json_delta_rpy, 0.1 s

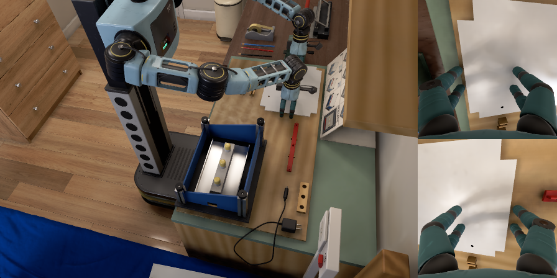R 571 18 831, 0 16 -99, -1 -99 -16, 85, tips 19 -51 131, 19 51 131, -19 50 131, -19 -50 131. L 572 236 831, 0 -17 -99, -1 -99 17, 84, tips 19 50 131, 19 -50 131, -19 -50 131, -19 50 131. Base. Camera 587 -896 1793, -23 56 -79, 96 27 -9

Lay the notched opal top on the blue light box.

{"right": {"position": {"x": 0.0, "y": 2.2, "z": 0.0}}, "left": {"position": {"x": 0.1, "y": -2.5, "z": -0.3}}}
